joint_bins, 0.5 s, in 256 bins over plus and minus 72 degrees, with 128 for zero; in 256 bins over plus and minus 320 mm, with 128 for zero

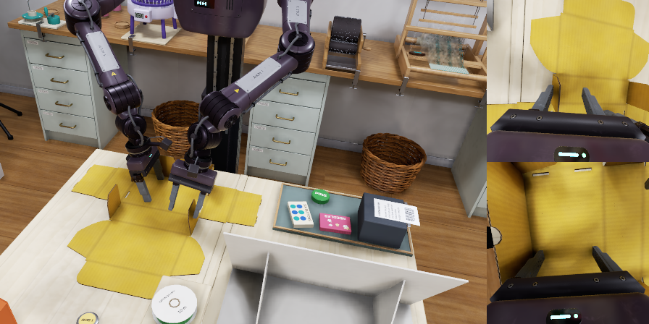R joints 70 24 -105 68 -51 2 45, 520 -85 17, 1 26 -97, 100 -3 0, 96. L joints 66 11 -86 48 -52 -17 117, 639 39 58, 29 -17 -94, -4 -99 17, 56. Torso joints 908. Base. Camera 1446 263 804, -81 -8 -57, -15 99 8

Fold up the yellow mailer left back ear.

128 128 128 128 128 128 128 222 130 109 122 92 123 131 115 131 128 128 128 128
